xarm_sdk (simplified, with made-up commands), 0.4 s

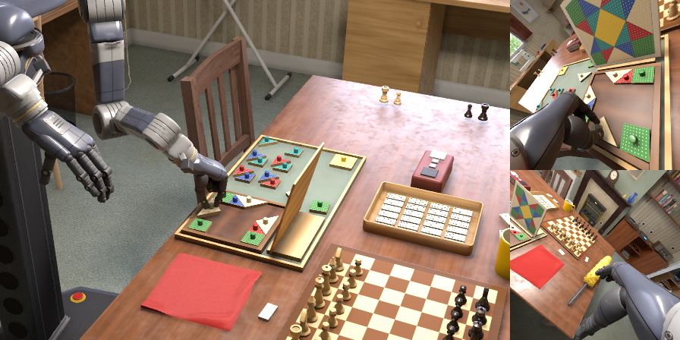R 324 -449 362, 0 0 -100, 100 0 0, 96, tips 15 -12 123, 21 106 124, 4 106 125, -13 107 122, -28 104 102. L 419 21 46, 0 0 -100, -81 -59 0, 1, tips 15 -34 125, 16 -56 126, 6 -44 66, -10 -42 58, -22 -41 52. Base. Camera 873 -1413 1024, -20 84 -51, 97 25 2
right.set_servo_cartesian([324.4, -448.8, 361.8, -179.9, -0.1, 90.0])
right.set_gripper_position(850)
right.move_thumb(14.9, -12.0, 123.1)
right.move_index(21.1, 105.6, 124.2)
right.move_middle(3.9, 106.3, 125.3)
right.move_ring(-12.5, 106.7, 121.6)
right.move_little(-28.1, 104.4, 102.2)
left.set_servo_cartesian([419.4, 20.5, 45.8, 179.9, 0.1, -53.9])
left.set_gripper_position(12)
left.move_thumb(15.0, -33.8, 124.6)
left.move_index(15.9, -56.5, 126.1)
left.move_middle(6.4, -43.9, 65.5)
left.move_ring(-10.1, -41.6, 57.8)
left.move_little(-21.9, -41.3, 52.5)
base.move(0.0, 0.0, 0.0)

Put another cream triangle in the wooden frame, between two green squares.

right.set_servo_cartesian([324.3, -448.7, 361.9, -179.8, -0.1, 90.0])
left.set_servo_cartesian([418.7, 21.0, 42.3, 179.9, 0.1, -53.9])
left.set_gripper_position(0)
left.move_thumb(15.7, -41.8, 122.6)
left.move_index(17.4, -49.0, 123.4)
left.move_middle(6.3, -43.8, 65.3)
left.move_ring(-10.2, -41.8, 57.7)
left.move_little(-21.3, -40.8, 52.7)
base.move(-0.1, 0.1, 0.0)
